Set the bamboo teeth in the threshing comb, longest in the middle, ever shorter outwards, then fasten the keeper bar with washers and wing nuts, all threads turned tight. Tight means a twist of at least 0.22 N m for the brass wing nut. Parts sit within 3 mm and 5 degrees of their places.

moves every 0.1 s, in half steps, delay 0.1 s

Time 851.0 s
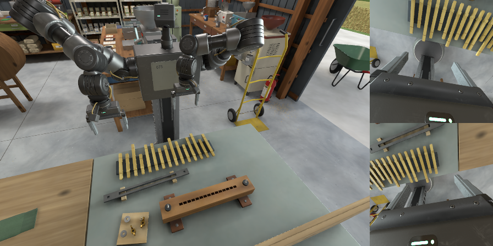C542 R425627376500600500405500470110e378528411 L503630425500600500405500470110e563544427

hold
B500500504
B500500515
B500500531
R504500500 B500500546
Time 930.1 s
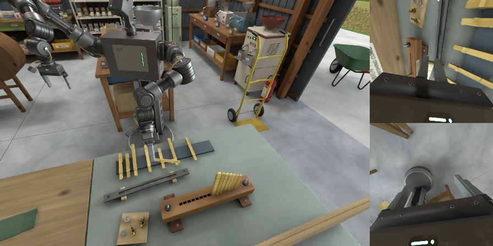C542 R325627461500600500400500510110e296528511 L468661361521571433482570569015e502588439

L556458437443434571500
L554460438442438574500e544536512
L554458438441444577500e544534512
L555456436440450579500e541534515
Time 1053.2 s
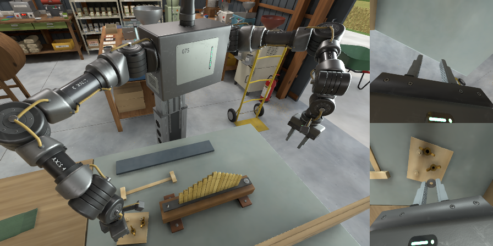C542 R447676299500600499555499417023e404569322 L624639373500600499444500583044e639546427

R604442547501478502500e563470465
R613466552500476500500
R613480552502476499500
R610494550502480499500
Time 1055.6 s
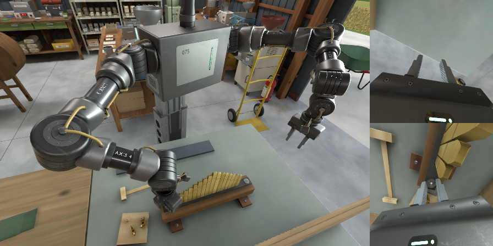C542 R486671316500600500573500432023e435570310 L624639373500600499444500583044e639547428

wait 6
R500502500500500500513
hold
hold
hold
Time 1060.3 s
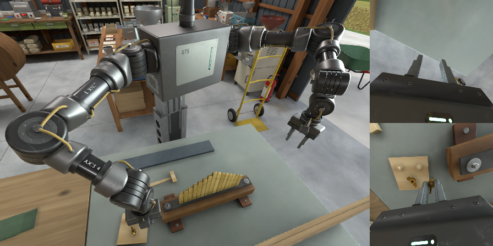C542 R471675303501600500597499525016e420571314 L624639373500600499444500583044e639547427

R623444483497468497500e596468475
R629450492497450497500e608468479
R627456497497438497500e609470485
R630462504495432498500e614472493
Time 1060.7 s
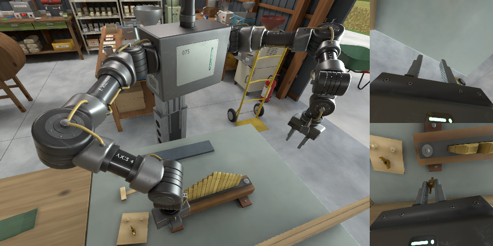C542 R496664299502600498587499549016e439565309 L624639372500600499444500583044e639547428

R632468510495430498500
R633474518496430500500
R632476525496432502500
R629482535496432502500
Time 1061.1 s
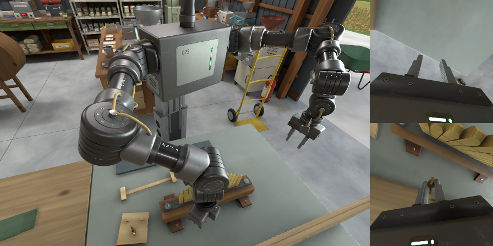C542 R522658302504600497555500583016e462560309 L624639372500600499444500583044e639547428

R627486540498430501500
R627490549499430503500
R621496556500432504500
R617500568500430504500
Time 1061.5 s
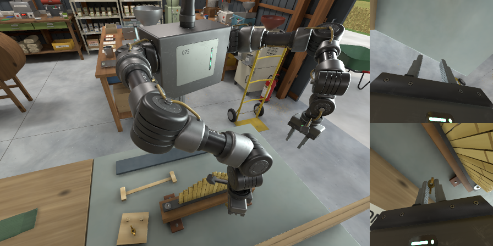C542 R547655310503600498511502599016e487558315 L624639372500600499444500583044e639547428

R609506578500430504500
R595512593499432503500
R579518601501438502500e587502568
R551528607501452502500
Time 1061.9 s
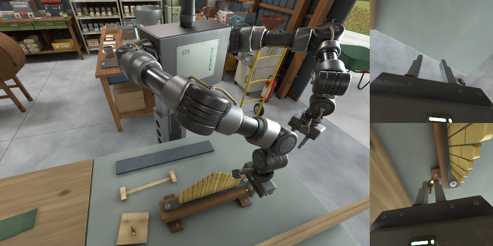C542 R568657326501600499464502593016e510559328 L625639373500600499444500583044e639547428

R522536599501468502500
R503542568
R497538534502494499500
R496526510
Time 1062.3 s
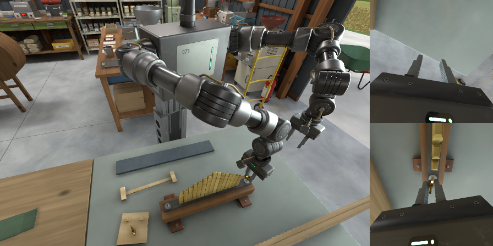C542 R572664343500600499447501585016e520562337 L624639373500600499444500583044e639547427

R498514501
R498506501
R500502500
hold
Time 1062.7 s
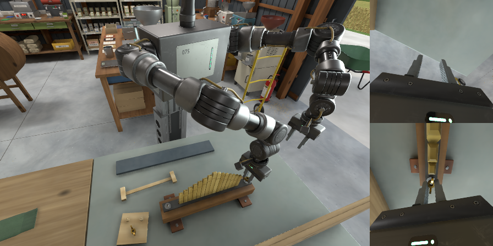C542 R572667344500600500446500584016e520564337 L624639372500600499444500583044e639547427

hold
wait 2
R503500501
hold
R503502501
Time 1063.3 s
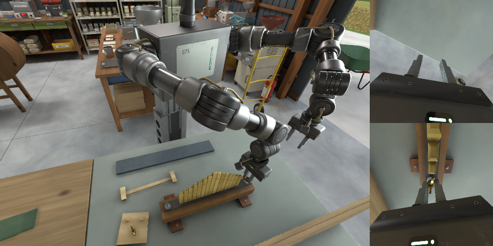C542 R572667344500600500446500584016e520564337 L624639373500600499444500583044e639547428

R500504500
R499506498
R499508498
R500508500
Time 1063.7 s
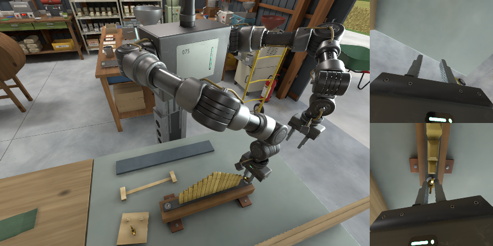C542 R572668344500600500446500584016e520565338 L624639373500600499444500583044e639547428

R500506500
R500500500
hold
hold
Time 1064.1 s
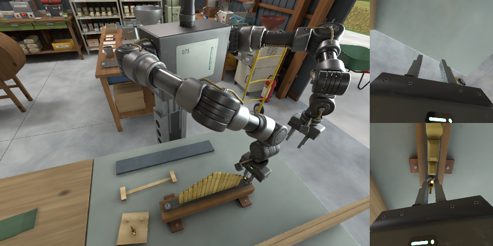C542 R572669344500600500446500584016e521566338 L624639373500600499444500583044e639547428

hold
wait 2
R500500500500538500500
R500500500500574500500
R500500500500596500500
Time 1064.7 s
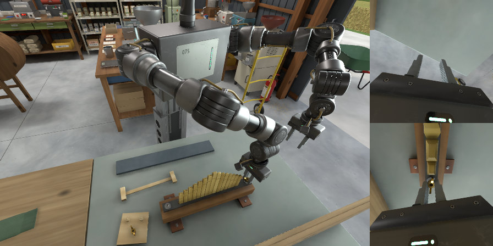C542 R572669344500600500453500588016e520566338 L624639373500600499444500583044e639547428

R499500498500598500500
R499500498500598500500
R499500498500592500516
R500500500500560500500
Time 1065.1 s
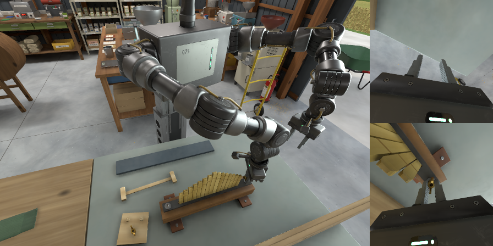C542 R572669344500600500517500599016e519572336 L624639373500600499444500583044e639547428

R500500500500526500500
hold
hold
R500494500
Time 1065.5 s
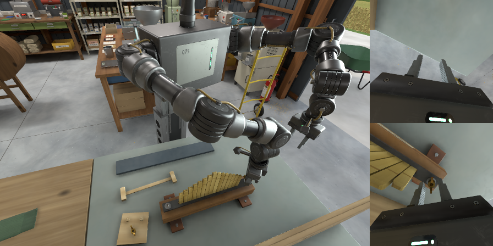C542 R572669343500600500543500590032e518574336 L624639372500600499444500583044e639547428

R500486500
R498468496
R494454492
R481456469500502500500
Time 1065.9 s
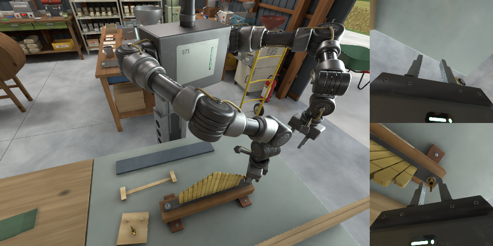C542 R572666343500600500542500591032e518572336 L624639373500600499444500583044e639547428

R464470446500506500500
R450482421500512500500
R439486411499518498500
R423490404499526498500
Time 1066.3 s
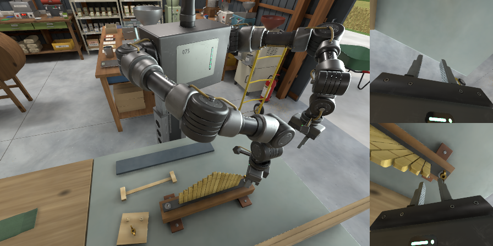C542 R567659334500600500546500589032e511567329 L624639373500600499444500583044e639547428

R408494404499532498500
R394500412499534498500
R382504426499534498500e381498448
R373510440499534498500e377500454
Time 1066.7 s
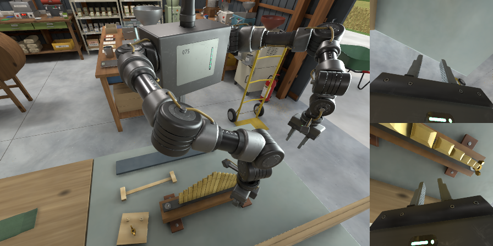C542 R550658316501600499562500578032e493566318 L624639373500600499444500583044e639547428

R369516455499534498500e372504463
R365522468499536498500
R364524476500536500500
R362524482502534499500
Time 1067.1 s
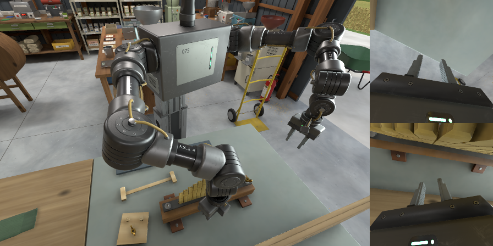C542 R524661306503600498579499561032e467567310 L624640373500600499444500583044e639547427

R361526484503534501500
R365528487503534501500
R363532488502534504500
R364534490501530502500
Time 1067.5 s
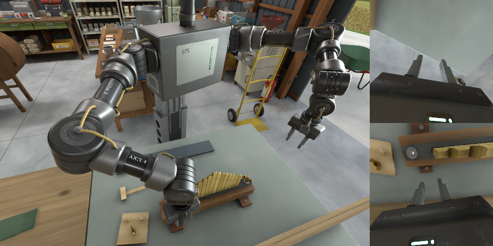C542 R497666302502600499591499541032e441570309 L624639372500600499444500583044e639546427

R362534491503522501500e392508528
R366534491503512501500e395500533
R371536491
R393536493501502502500
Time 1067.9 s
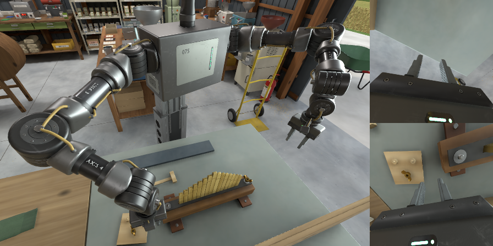C542 R470673300501600500597499526032e419572315 L624639373500600499444500583044e639547428

R422534494
R459530495
R485526500
R500516500
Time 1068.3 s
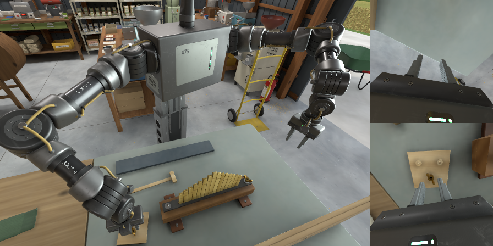C542 R453680299500600500597500525032e409574320 L624639373500600499444500583044e639547428

hold
hold
hold
R500512500
R500526500
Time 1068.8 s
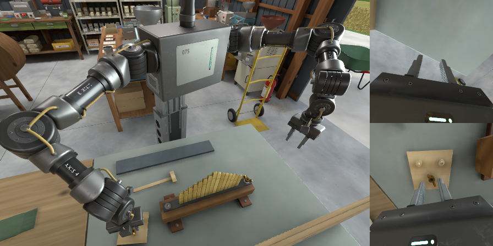C542 R453682299500600500597500525032e409575319 L624639373500600499444500583044e639547428

R500534500
R500530500
R499520498
R500512500498498501480
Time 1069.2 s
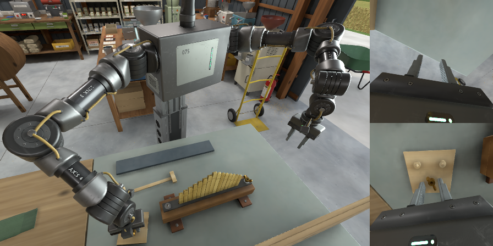C542 R453687299500600500597500525032e411578319 L624639372500600499444500583044e639547428

hold
R501502502500500500500
hold
R500500500
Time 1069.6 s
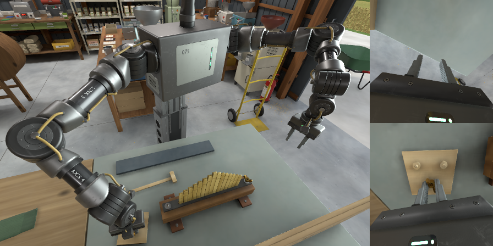C542 R453689299500600500597500525016e412579319 L624639373500600499444500583044e639547428

hold
R500498500 L497500499500500500460
R500488500 L490502496500500500460
R503476501 L476506488500500500460
R517454510500502500500 L451512475500502500462
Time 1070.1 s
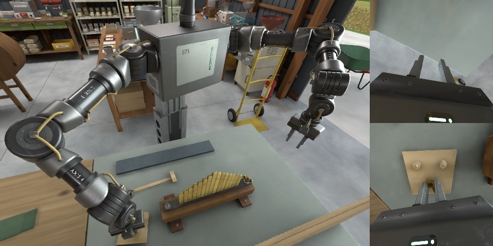C542 R453688299500600500597500525016e411578319 L623640372500600499444500583031e639547427

R537436521500512500500 L425520462500506500500
R561424533499544498500e517470489 L406530451500512500500
R579422543501580497500e532472482 L394538444500520500500
R594424549502602499500 L387542443500526500500
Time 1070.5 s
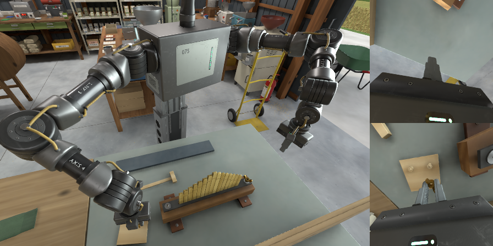C542 R462675303501600499600499506016e411574318 L608644364500600500449500586000e632550418

R596434553503604501500 L388544445500526500500
R594454549501594502500 L388546445500526500500e411528422
R586480544501576502500 L396548448500524500500e412528430
R558504530501548502500 L416544459500516500500e424530447
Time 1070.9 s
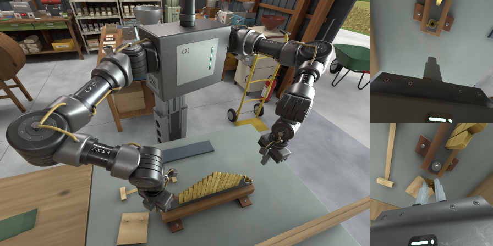C542 R480663313500600499583500444016e423570313 L586653353500600500465500594000e617556402

R531518517 L443540472e447536468
R511518506 L470532484
R503512503 L489524494
R501506502499500498500 L500514500
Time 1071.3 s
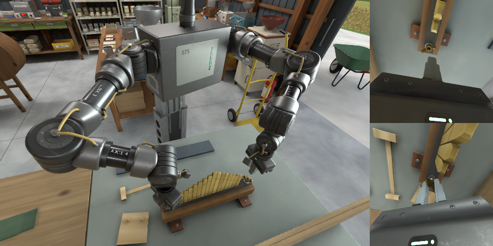C542 R486666316499600500574500433016e432573311 L576661348500600500469500595000e605562394

hold
hold
hold
hold
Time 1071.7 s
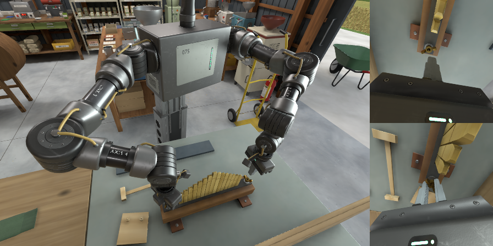C542 R486667316500600499574499433016e431574311 L576662348500600500469500595000e605564393

R500502500
R502506499 L501500502
R502508499
R500508500
R500508500
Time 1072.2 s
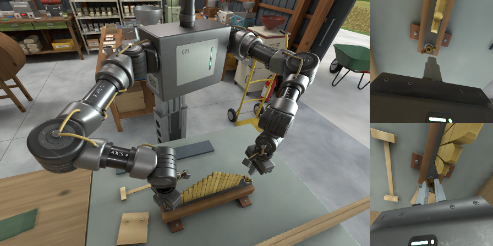C542 R486668316500600499574499433016e432574311 L576662348500600500469500595000e605564393

R500508500
R500500500
hold
hold
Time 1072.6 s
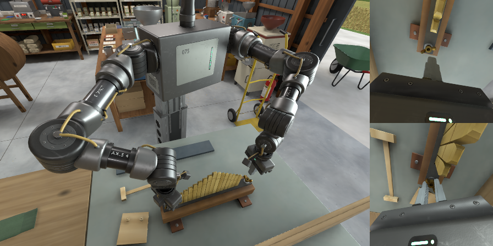C542 R486668316500600499574500433016e432575311 L576662348500600500469500595000e605564393

hold
hold
hold
R500500500500538500500
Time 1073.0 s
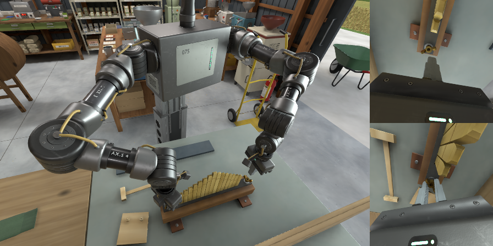C542 R486668316500600499574500433016e432575311 L576662348500600500469500595000e605564393

R500500500500574500500
R500500500500596500500
R501500497500598500500e502500499
R501500497500598500500e507488497
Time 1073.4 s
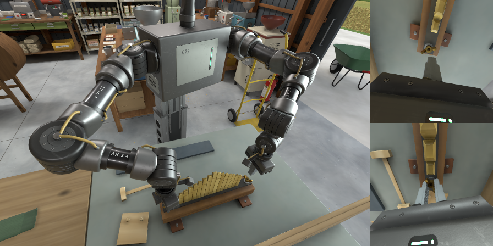C542 R486668316500600499542500409016e431576312 L576662348500600500469500595000e605564394

R501500497500592500516
R501500497500562500500
hold
hold
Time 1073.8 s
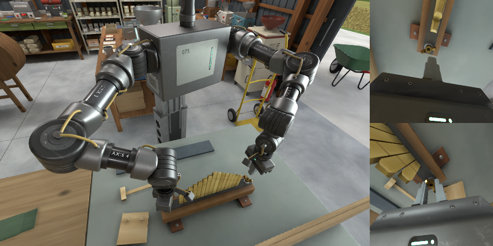C542 R486669316500600500488500401018e432575311 L576662348500600500469500595000e605564394

R501496502
R501480502e499484498
R500466500e498466496
R502466490500496500500e507460495
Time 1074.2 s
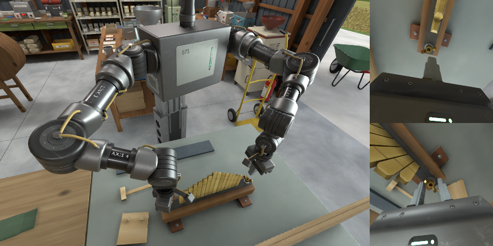C542 R486667316500600500483500401032e432574311 L576662348500600500469500595000e605564393

R507474480500492500468e505466496
R510486472500488500500
R508494473500488500500
R506498484
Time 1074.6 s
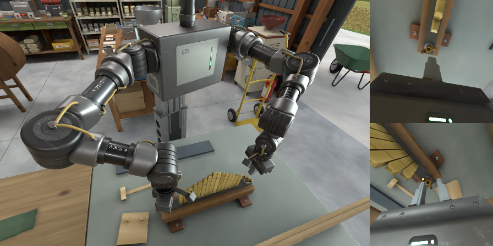C542 R487662313500600500487500401021e433568310 L576662348500600500469500595000e605564393

R504500494
R500516500
R498530501
R497536499
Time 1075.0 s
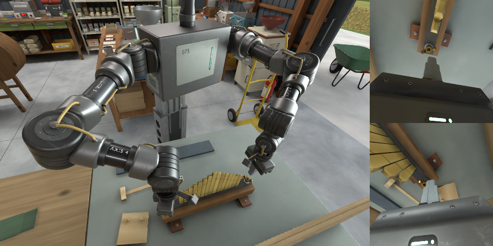C542 R488663310500600500491500400000e434568310 L576662348500600500469500595000e605564393

R493530499
R478518498
R463506505 L500502500
R459500521 L501516502
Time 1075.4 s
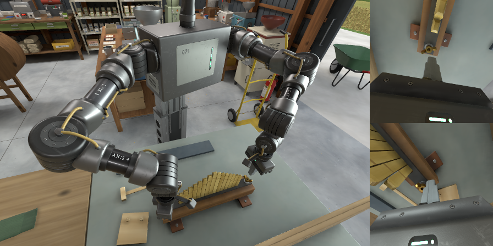C542 R487668310500600500491500400000e433572311 L576662348500600500469500595000e605564394

R467498540 L501530502
R487500551 L502536499
R509500553 L507530495
R532500545 L514516481
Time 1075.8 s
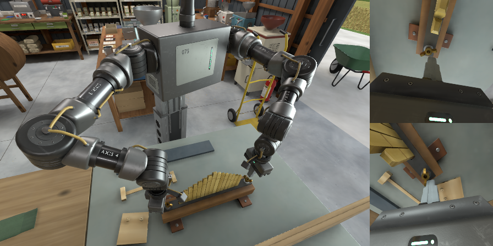C542 R480669315500600499490499400000e427572312 L576666348500600500469500595000e604567393

R547498530e551500487 L517506467
R554498504 L503500455
R552500480 L483500453
R538500460 L463500463
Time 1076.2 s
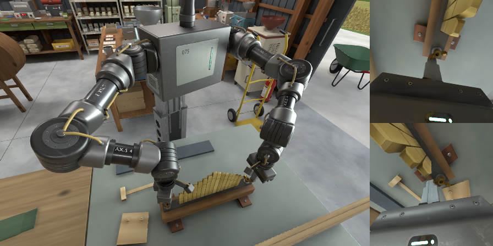C542 R487669322500600500491500400000e435573310 L578669342500600500469500595000e600569391

R517500447 L450500480
R491498447 L445498503
R472498453 L452498525
R454500474 L471500545
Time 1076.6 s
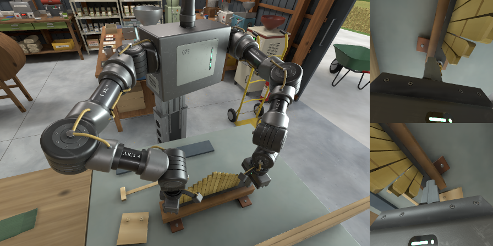C542 R492669313500600500490500400000e438572310 L570669338500600500469500595000e591571388

R447500492 L490500554
R449500517 L513500553e550492522
R459498537e463494509 L533498543e550488522
R480498552 L550500522
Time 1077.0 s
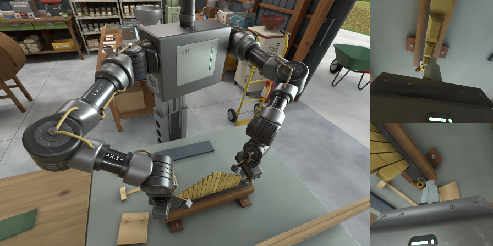C542 R483669311500600500490500400000e429572312 L567669347500600500469500595000e598570391

R503498555 L557500502
R527500549 L552500478
R546500533 L537498459
R553500508 L511500448
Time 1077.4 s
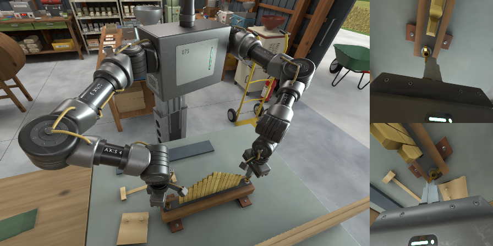C542 R482669320500600499490499400000e429572312 L576669348500600500469500595000e604569393

R553502487 L490500446
R537500465 L466500460
R518500456 L456500477
R506498467 L465500493
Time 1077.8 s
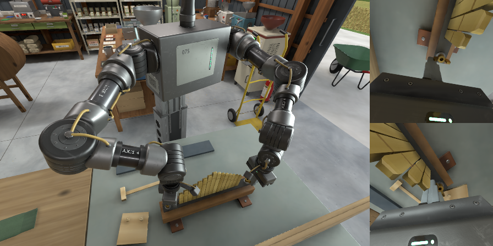C542 R491669319500600500491500400000e438573310 L576669339500600501469499595000e595570389

R504498483
R500500496
hold
hold
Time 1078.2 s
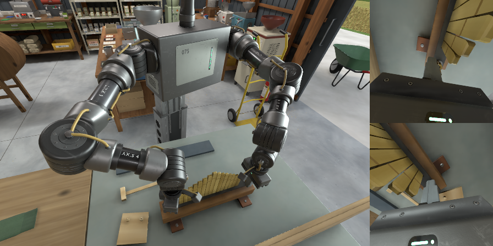C542 R492669315500600500491500400000e438573310 L571669338500600500469500595000e592571388

hold
R489500483 L480500508
R477500466 L463500520
R462500466e463486505 L463498537
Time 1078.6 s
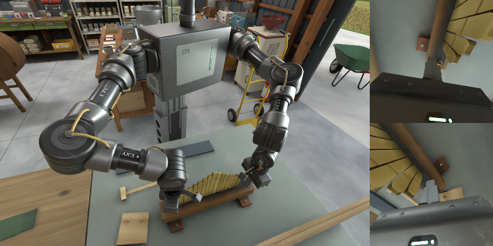C542 R492669314500600500491500400000e438573310 L571669338500600500469500595000e592571388

R448500485 L481498549
R449498513 L507498553
R454498535 L528500547e551490524
R478498550 L548500527
